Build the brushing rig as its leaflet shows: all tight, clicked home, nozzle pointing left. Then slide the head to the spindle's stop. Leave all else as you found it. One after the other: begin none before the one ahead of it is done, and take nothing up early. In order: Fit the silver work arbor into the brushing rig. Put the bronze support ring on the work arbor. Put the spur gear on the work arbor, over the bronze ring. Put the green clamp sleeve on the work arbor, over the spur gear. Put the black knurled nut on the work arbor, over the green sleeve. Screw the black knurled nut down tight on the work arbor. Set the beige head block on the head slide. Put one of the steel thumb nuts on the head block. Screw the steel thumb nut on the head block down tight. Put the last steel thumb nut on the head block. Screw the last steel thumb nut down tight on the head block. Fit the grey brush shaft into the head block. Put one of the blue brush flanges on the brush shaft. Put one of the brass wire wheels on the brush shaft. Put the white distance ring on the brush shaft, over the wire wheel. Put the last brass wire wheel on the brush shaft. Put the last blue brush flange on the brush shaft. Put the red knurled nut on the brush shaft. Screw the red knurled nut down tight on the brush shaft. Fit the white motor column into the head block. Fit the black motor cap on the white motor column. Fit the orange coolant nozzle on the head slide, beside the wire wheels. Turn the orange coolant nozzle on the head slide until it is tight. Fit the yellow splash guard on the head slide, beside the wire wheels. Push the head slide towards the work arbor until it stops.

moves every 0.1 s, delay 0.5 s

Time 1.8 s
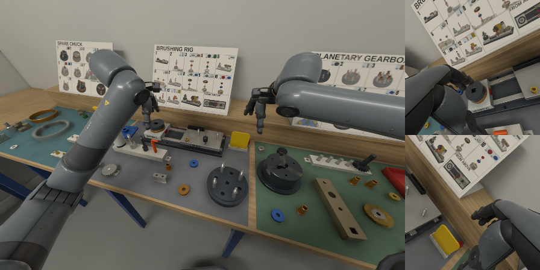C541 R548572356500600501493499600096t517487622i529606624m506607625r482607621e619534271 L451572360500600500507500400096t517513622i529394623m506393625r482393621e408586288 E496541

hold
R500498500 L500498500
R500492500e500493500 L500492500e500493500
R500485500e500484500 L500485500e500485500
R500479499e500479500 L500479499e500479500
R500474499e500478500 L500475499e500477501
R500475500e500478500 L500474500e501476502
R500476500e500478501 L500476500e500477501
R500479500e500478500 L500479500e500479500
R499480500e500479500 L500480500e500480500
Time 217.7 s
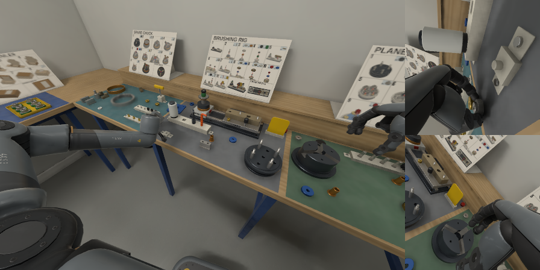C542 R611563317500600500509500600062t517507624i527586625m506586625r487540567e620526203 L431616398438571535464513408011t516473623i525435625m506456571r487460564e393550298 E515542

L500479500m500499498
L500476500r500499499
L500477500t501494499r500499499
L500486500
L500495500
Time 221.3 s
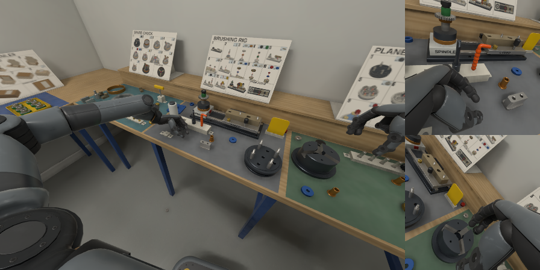C542 R611563317500600500509500600062t517507624i527586625m506586625r487540567e620526203 L477612375558569456451486414005t517469623i525439625m506456575r487460567e395549300 E515542

L499508500
L500507500
L500504500
hold
hold
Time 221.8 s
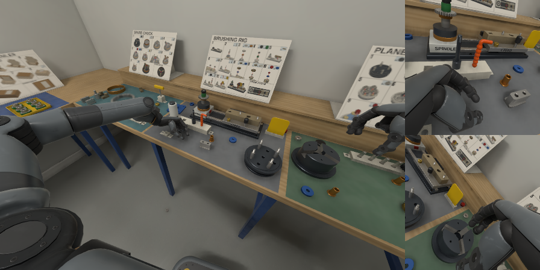C542 R611563317500600500509500600062t517507624i527586625m506586625r487540567e620526203 L477614375557569456451486414005t517469623i525439625m506456575r487460567e395550301 E515542

L500501500
L500503500
hold
hold
hold
L500501500
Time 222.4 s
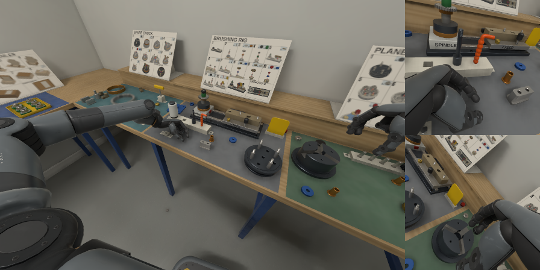C542 R611563317500600500509500600062t517507624i527586625m506586625r487540567e620526203 L477616375557569456451486414005t517469623i525439625m506456575r487460567e395551301 E515542

L500502500
L500502500
hold
hold
L500489499t500506500i501494500
L500476499t500512500i501488500
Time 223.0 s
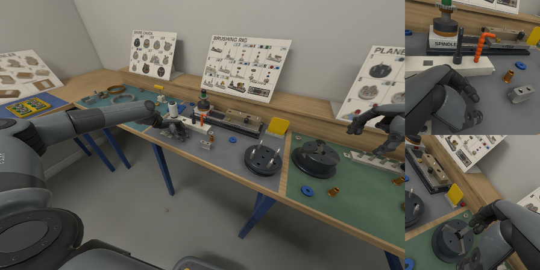C542 R611563317500600500509500600062t517507624i527586625m506586625r487540567e620526203 L477617375557569456451486414005t517469623i525439625m506456575r487460567e396552301 E515542

L499468500
L496467499
L486472495501499502500
L474478492502497504500
L461486488503495506500
L453493485503495507500
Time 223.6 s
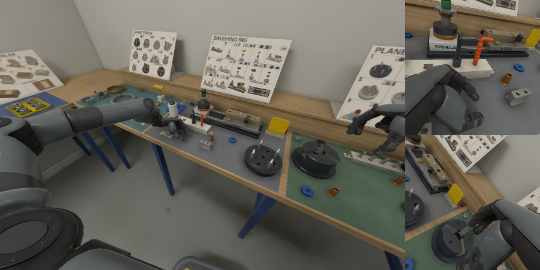C542 R611563317500600500509500600062t517507624i527586625m506586625r487540567e620526203 L477613374557569457451486414013t517474623i525433625m506456575r487460567e395550300 E515542

L450497484503495507500
L449498484503495507500
L450498485503495508500
L450498485504495508500
L450498484504495508500
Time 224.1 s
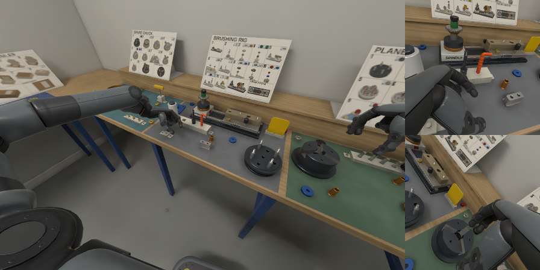C542 R611563317500600500509500600062t517507624i527586625m506586625r487540567e620526203 L466600372555574461456487411023t517481623i526427625m506456575r487460567e389541291 E515542

L450498484503495508500
L449498485503495507500
L450498485503495507500
L450498485503495508500
L450498484503495508500e502491476
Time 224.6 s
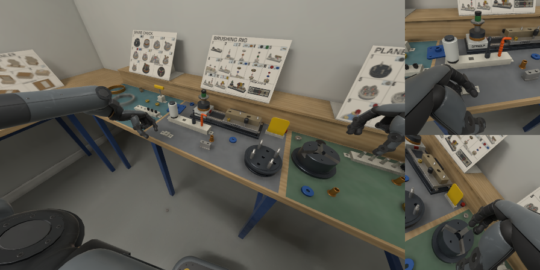C542 R611563317500600500509500600062t517507624i527586625m506586625r487540567e620526203 L439599363548583472467488406023t517481623i526427625m506456575r487460567e384529272 E515542

L450498484504494508500
L450499485504494508500
L451503483503494508500
L453508481503494508500
L457516479503491506500
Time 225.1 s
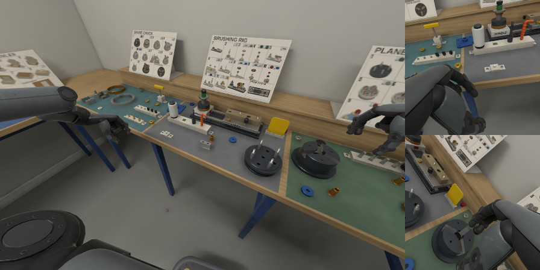C542 R611563317500600500509500600062t517507624i527586625m506586625r487540567e620526203 L411598355538591482478490403023t517481623i526427625m506456575r487460567e385520258 E515542

L460524477502488504500
L467532475501486502500
L473538475500484501500
L478541475500484500500
L481543475500485500500
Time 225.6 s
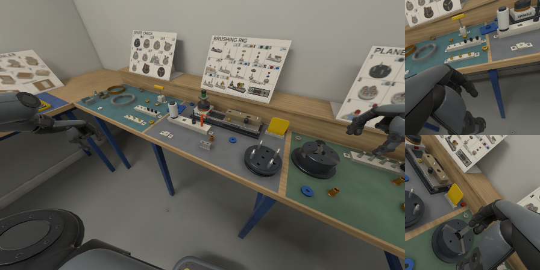C542 R611563317500600500509500600062t517507624i527586625m506586625r487540567e620526203 L384599346525596492490494401023t517481623i526427625m506456575r487460567e387517247 E515542

L481543475500485501500e494510502
L480544475499485501500e493513502
L481543475500485500500
L482543475500485500500
L482542476500485501500
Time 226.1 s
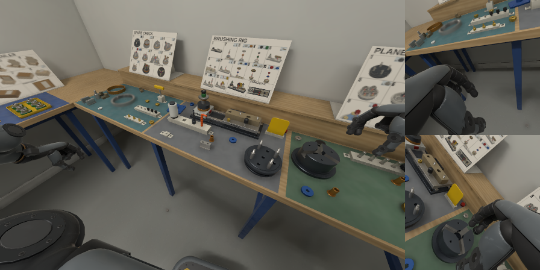C542 R611563317500600500509500600062t517507624i527586625m506586625r487540567e620526203 L367617333523597500517496401023t517481623i526427625m506456575r487460567e387516244 E515542

L482540477500486501500
L486531481500489500500e494515510
L490522487500492500500e496510512
L496511493
L498504498
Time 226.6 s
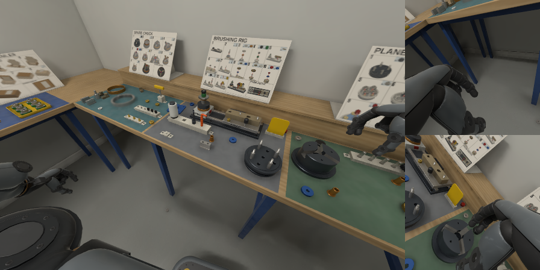C542 R611563317500600500509500600062t517507624i527586625m506586625r487540567e620526203 L357640320522597506543496410023t517481623i526427625m506456575r487460567e383524246 E515542

hold
hold
B500500499
B497500492
B491500479
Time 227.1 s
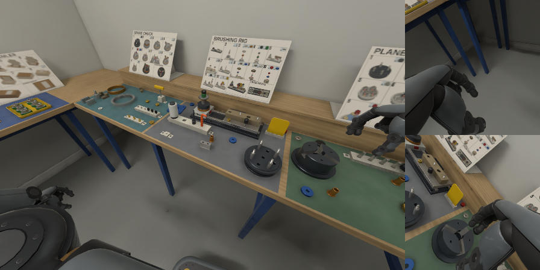C542 R611563317500600500509500600062t517507624i527586625m506586625r487540567e620526203 L351655312521597510558496419023t517481623i526427625m506456575r487460567e380531250 E515542

R501499498 L501499500 B485501463
B479501449
R501499496 L501499500 B474501439
B471502432
R500500499 B470502426
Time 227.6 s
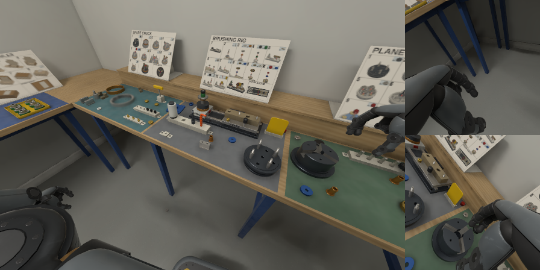C542 R611563316500600500509500600062t517507624i527586625m506586625r487540567e620526204 L350655311520597510558496419023t517481623i526427625m506456575r487460567e380531249 E515542

B469502425
L501500500 B469502429
B471502434
B475502442
L499500500 B480501454
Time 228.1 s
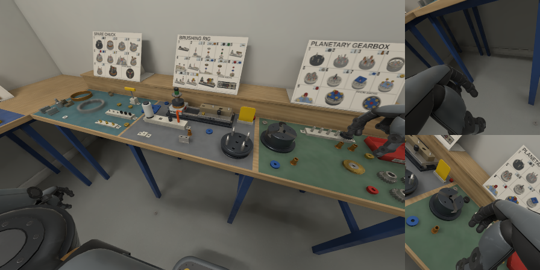C542 R611563316500600500509500600062t517507624i527586625m506586625r487540567e620526202 L350655312520597510558496419023t517481623i526427625m506456575r487460567e380531251 E515542

R499500502 L499501500 B486501469
R499500503 L499501500 B492500483
R499500503 L499500500
L499500500
hold
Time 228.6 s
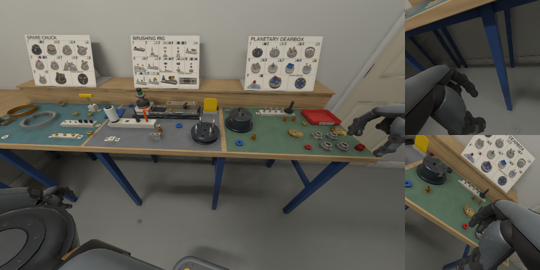C542 R612563316500600501509499600062t517507624i527586625m506586625r487540567e620526203 L351655312520597510558497419023t517481623i526427625m506456575r487460567e380531252 E515542

R499500500
hold
hold
L500500500
hold
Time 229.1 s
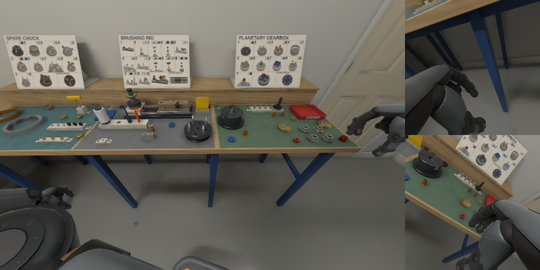C542 R612563317500600500509500600062t517507624i527586625m506586625r487540567e620526203 L350655311520597510558496419023t517481623i526427625m506456575r487460567e380531250 E515542

hold
hold
hold
R500503500 L500503500
R500506500e500506500 L500506500e500506500
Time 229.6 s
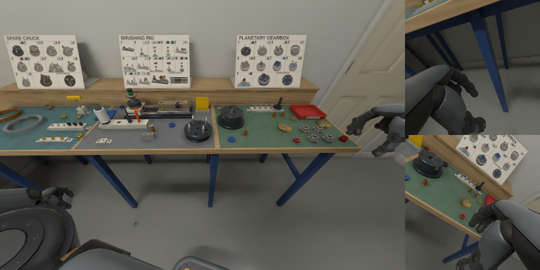C542 R611563317500600500509500600062t517507624i527586625m506586625r487540567e620526203 L350655311520597510558496419023t517481623i526427625m506456575r487460567e380531250 E515542

R500509500e500511500 L500509500e500510499
R500512500e500514500 L500512500e500513499
R500515500e500516500 L500516500e500516500
R500519500e500519500 L500519500e500519500
R500522500e500521500 L500522500e500521500
R500524500e500521500 L500524500e499523501
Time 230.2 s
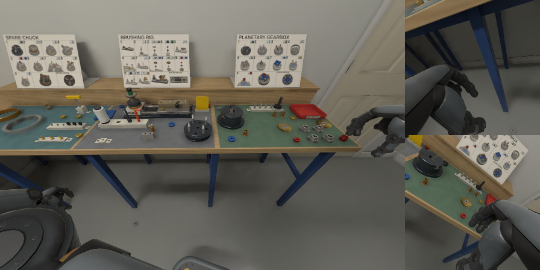C542 R611564317500600500509500600062t517507624i527586625m506586625r487540567e620525203 L350655312520597510558496419023t517481623i526427625m506456575r487460567e380531251 E515542

R500524500e500520500 L500524500e499523502
R500522500e500519500 L500522500e500521502
R500520500e500519500 L500520500e500520501
R500520500e500519500 L500520499e500520500
R500518500e500519500 L499518500e500519500
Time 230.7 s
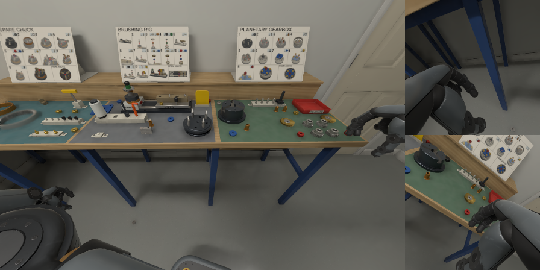C542 R611564317500600500509500600062t517507624i527586625m506586625r487540567e620525203 L350656311520597510558496419023t517481623i526427625m506456575r487460567e380531250 E515542

R500519500e500520500 L499519500e500519500
R500519500e500520500 L500519500e500519500
R500520500e500520500 L500520500e500520500
R500519500e500520500 L500519500e500520500
R500520500e500520500 L500519500e500520499
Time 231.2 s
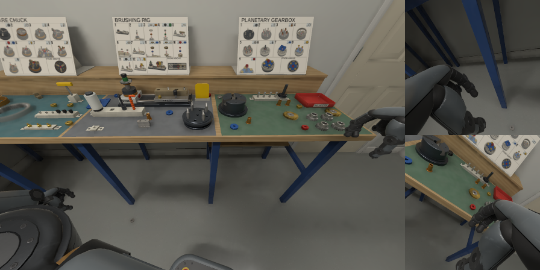C542 R611565317500600500509500600062t517507624i527586625m506586625r487540567e620526203 L350657311520597510558496419023t517481623i526427625m506456575r487460567e380533251 E515542

R500519500e500520500 L500519499e500519499
R500521500e500520500 L500521500e500521501
R500521500e500521500 L500521500e500521501
R500520500e500521500 L500520501e500521500
R501519500e500520500 L500519500e500520499
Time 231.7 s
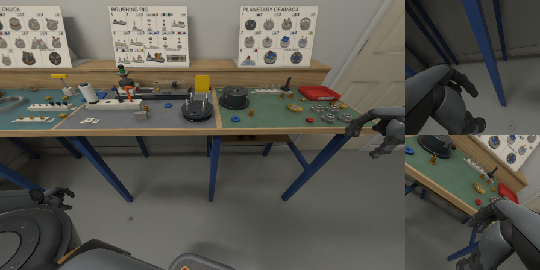C542 R611565317500600500509500600062t517507624i527586625m506586625r487540567e620525203 L350657312520597510558496419023t517481623i526427625m506456575r487460567e380531251 E515542

R501520499e500520500 L500520500e500520500
R500520500e500520500 L500520500e500520500
R500520500e500520500 L500520500e500520500
R500520500e500520500 L500520500e500520500
R500520500e500520500 L500520500e500520500
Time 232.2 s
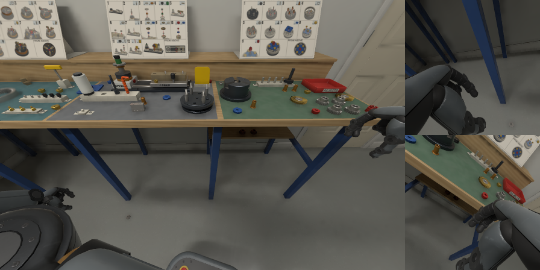C542 R611565317500600500509500600062t517507624i527586625m506586625r487540567e620526203 L350657311520597510558496419023t517481623i526427625m506456575r487460567e380532251 E515542

R500519500e500520500 L500519500e500520500
R500521500e500520500 L500521500e500520500
R500521500e500520500 L500521500e500521501
R500520500e500521500 L500520500e500520500
R500520500e500521500 L500520499e500520500
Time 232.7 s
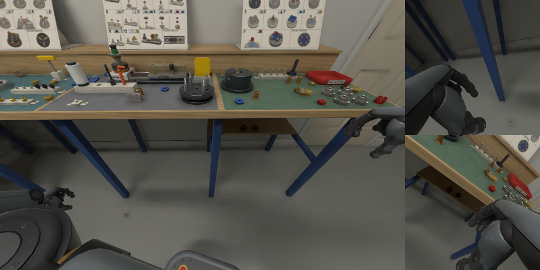C542 R611565317500600500509500600062t517507624i527586625m506586625r487540567e620526203 L350657311520597510558496419023t517481623i526427625m506456575r487460567e380533251 E515542

R500519500e500521500 L500519500e500520499
R500520500e500521500 L500520500e500521500
R500521500e500521500 L500521500e500521500
R500521500e500521500 L500521500e500521500
R500521500e500521500 L500521500e500521500
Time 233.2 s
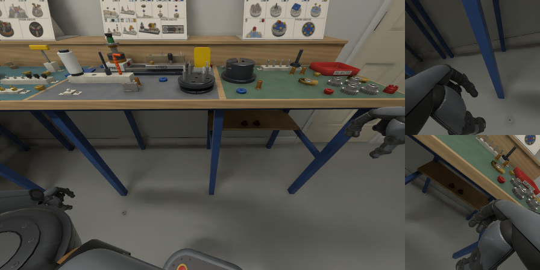C542 R611565317500600500509500600062t517507624i527586625m506586625r487540567e620525203 L350657311520597510558496419023t517481623i526427625m506456575r487460567e380531251 E515542

R500522500e500521500 L500522500e500522500
R500522500e500521500 L500521501e500522500
R500520500e500521500 L500520500e500521500
R500520499e500521500 L500520499e500520500
R500520499e500520500 L500520500e500520500
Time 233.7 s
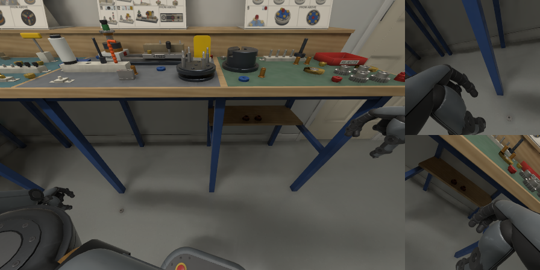C542 R611565317500600500509500600062t517507624i527586625m506586625r487540567e620525203 L350657311520597510558496419023t517481623i526427625m506456575r487460567e380531251 E515542

R500519500e500519500 L500519501e500520500
R500519500e500519500 L500519500e500519500
R500518500e500520500 L500517499e501518499
R500514500e500521501 L500514500e501516497
R500511500e500516501 L500511500e501513498
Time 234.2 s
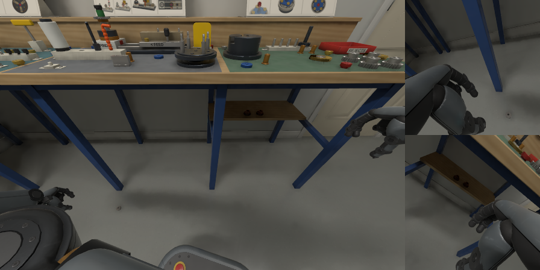C542 R611565317500600500509500600062t517507624i527586625m506586625r487540567e620526203 L350657311520597510558496419023t517481623i526427625m506456575r487460567e380532251 E515542

R500507500e500509500 L500508500e500508499
R500505500e500503500 L500505500
hold
hold
R500500500
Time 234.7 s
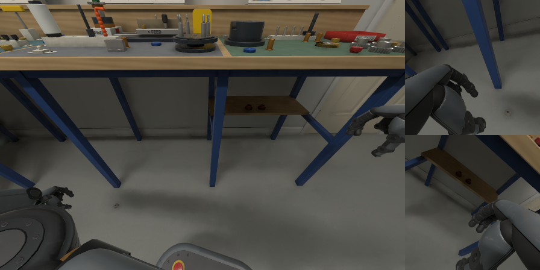C542 R611563317500600500509500600062t517507624i527586625m506586625r487540567e620525203 L350655312520597510558497419023t517481623i526427625m506456575r487460567e380530250 E515542

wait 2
R500501500 L500501500
R500505500e500506500 L500505500e500505500
R500511500e500512500 L500511500e500511500
R500517500e500518500 L501517500e500517499
R500522500e500521500 L500522500e500521500
R500527500e500523499 L500527499e499525502
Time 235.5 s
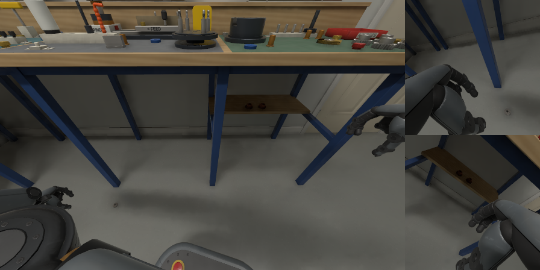C542 R611563317500600500509500600062t517507624i527586625m506586625r487540567e620526203 L350655311520597510558496419023t517481623i526427625m506456575r487460567e380531250 E515542

R500528500e500522499 L500527500e499526503
R500524500e500521499 L500523501e499523501
R500520500e500520500 L499519500e500520500
R500519500e500520500 L499520499e500520500
R500520500e500520500 L500521500e500521501
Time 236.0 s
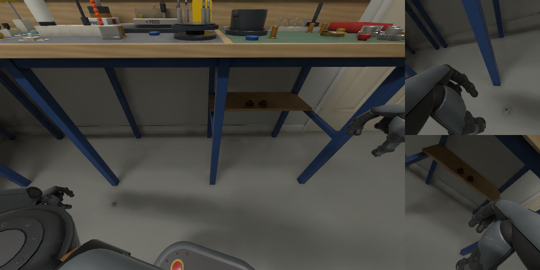C542 R611563317500600500509500600062t517507624i527586625m506586625r487540567e620526203 L350655312520597510558496419023t517481623i526427625m506456575r487460567e380531251 E515542

R500521500e500521500 L500521501e500521501
R500522500e500521500 L500521500e500521500
R500520500e500521500 L500521500e500521500
R500520500e500521500 L500520500e500520499
R500520500e500521500 L500520499e500520499
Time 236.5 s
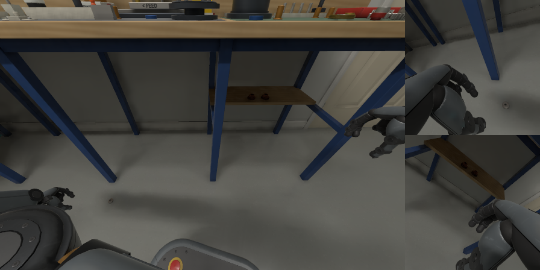C542 R611565317500600500509500600062t517507624i527586625m506586625r487540567e620526203 L350657311520597510558496419023t517481623i526427625m506456575r487460567e380532251 E515542

R500520500e500520500 L500520499e500520500
R500520500e500520500 L500520500e500520500
R500520500e500521500 L500520501e500520500
R500518500e500521500 L500517500e501519498
R500513500e500519500 L500513500e501515497
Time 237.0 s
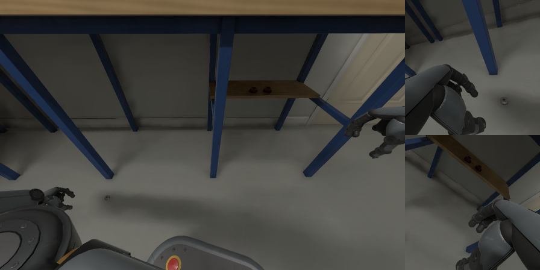C542 R611565317500600500509500600062t517507624i527586625m506586625r487540567e620526203 L350657312520597510558496419023t517481623i526427625m506456575r487460567e380533251 E515542

R500506500e500511500
R500501500
hold
L500501500
hold
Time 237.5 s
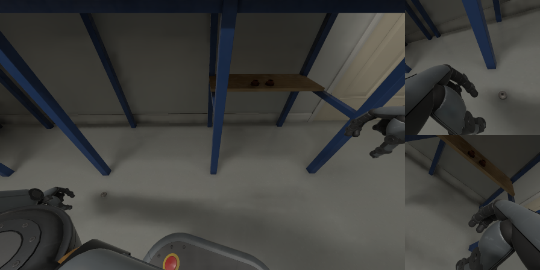C542 R611564317500600500509500600062t517507624i527586625m506586625r487540567e620526203 L350656311520597510558496419023t517481623i526427625m506456575r487460567e380532251 E515542

hold
Lt500502501i500497501
Lt500509502i501488502
Lt500520501i502478501
Lt500526498i502475498
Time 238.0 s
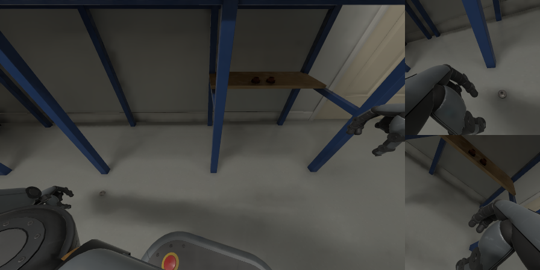C542 R611563317500600500509500600062t517507624i527586625m506586625r487540567e620526203 L350655311520597510558496419023t517481623i526427625m506456575r487460567e380531250 E515542

Lt500522497i502481497
hold
hold
hold
L503508507i500501500
L506515514t500494501i499506501e499505531
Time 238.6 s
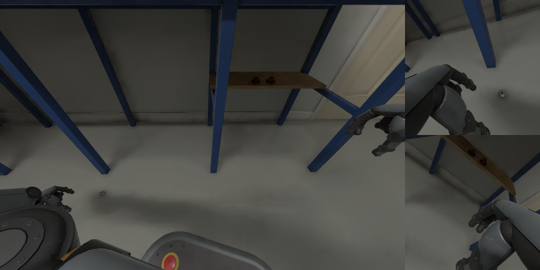C542 R611563317500600500509500600062t517507624i527586625m506586625r487540567e620526203 L350655311520597510558496419052t517499625i528405626m506456575r487460567e380531250 E515542

L507520519t500489502i499511501e501507545
L507522519t500489501i499514498
L508523520t500489499i499512495
L508522520500501501500t500489493i499512489e506517537
L509522521t500488486i499512486e505520528
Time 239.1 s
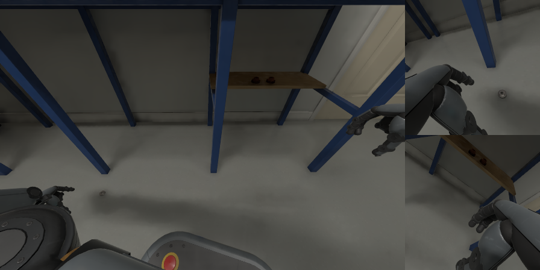C542 R611563317500600500509500600062t517507624i527586625m506586625r487540567e620526203 L351656313520597510558496419070t517513622i529396624m506456575r487460567e380532252 E515542

L508523519t500489486i499511490e504522522
L507519518500500500500t500490490i500503495e504519517
L506516514t500496496i500502499e504515513
L504509509t500497499e502510507
Li500502499
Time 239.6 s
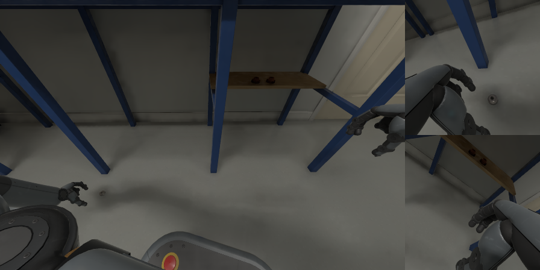C542 R611563317500600500509500600062t517507624i527586625m506586625r487540567e620526203 L355667323521597510557497418043t517495622i527416619m506456575r487460567e382538275 E515542

Lt501496499i500504499m500500498r500500498
Lt500499500i500501500m500499500r500500499
Lm500500501r500500501
Lm500500501r500500501
hold
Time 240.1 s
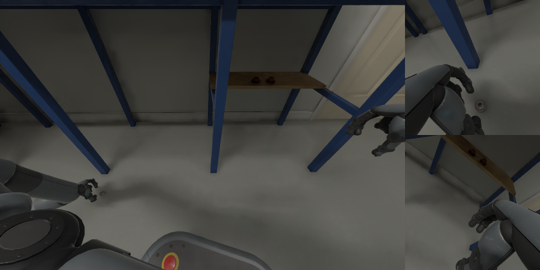C542 R611563317500600500509500600062t517507624i527586625m506586625r487540567e620526203 L359677331521597510557496418025t517483608i527425609m506456575r487460567e384547283 E515542

L499499500
hold
hold
hold
L498509506
L495518511
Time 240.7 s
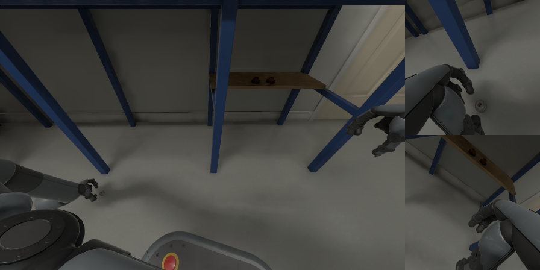C542 R611563317500600500509500600062t517507624i527586625m506586625r487540567e620526203 L358677331520597510557496418023t517481608i526427609m506456575r487460567e384547283 E515542

L495524512
L495524510
L498522507
L500517503
L500512500
L499509500
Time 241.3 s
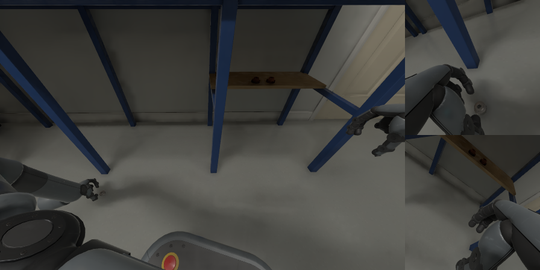C542 R611563317500600500509500600062t517507624i527586625m506586625r487540567e620526203 L358679333521597510557496418023t517481608i526427609m506456575r487460567e385551286 E515542

L500508500
L500507500
L500505500
hold
Li500499501
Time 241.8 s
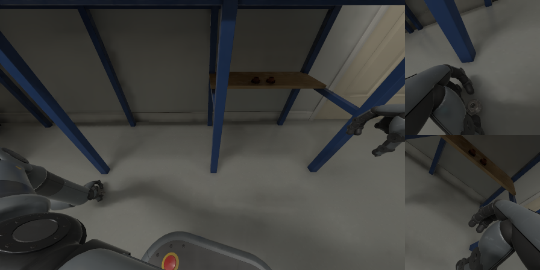C542 R611563317500600500509500600062t517507624i527586625m506586625r487540567e620526203 L356691337521597510557496418023t517481608i526427609m506456575r487460567e388563290 E515542

Li500498501
hold
L500501500
L500500500t500497500i500502501
Lt500495500i500504501
Li500505500
Lt500496500i500505500
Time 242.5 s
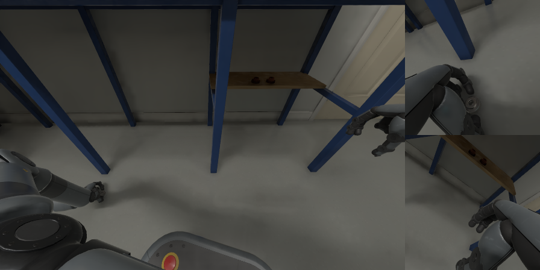C542 R611563317500600500509500600062t517507624i527586625m506586625r487540567e620526203 L356693337521597510557496418023t517481607i526427608m506456575r487460567e388565290 E515542

Li500505500
Li500505500
Lt500503500i500502500
Lt500498499i500503498m500500499r500500499
Lt501493498i500507497m500500497r500500497
Lt501489497i499509496
Lm500500497r500500497
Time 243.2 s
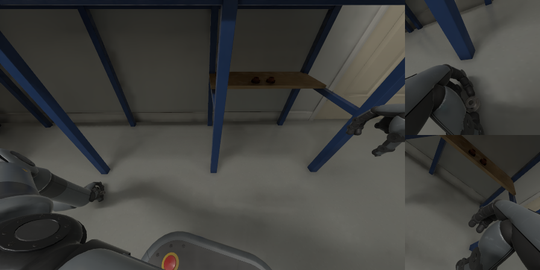C542 R611563317500600500509500600062t517507624i527586625m506586625r487540567e620526203 L356693337521597510557496418014t517476608i526433609m506456575r487460567e388565290 E515542

Lt501489497i499511496m500500497r500500497
Lm500500497r500500497
Li499511495m500500497r500500497
L500500500m500500497r500500497
L500497500
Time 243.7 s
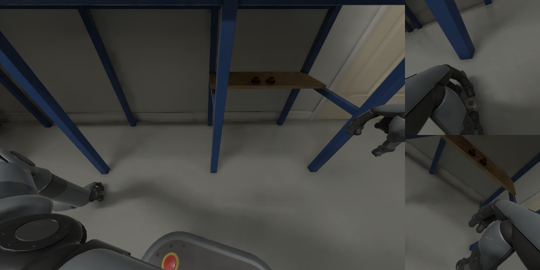C542 R611563317500600500509500600062t517507624i527586625m506586625r487540567e620526203 L356693337521597510557496418012t517475607i526436608m506456572r487460564e388565290 E515542

L500494500t502491497i499510495m500500497r500499498
L500491500t502495498i499507497m500500497r500499498
L501490500t502496499i499506498
L500487500m500499498r500499499
L500485500
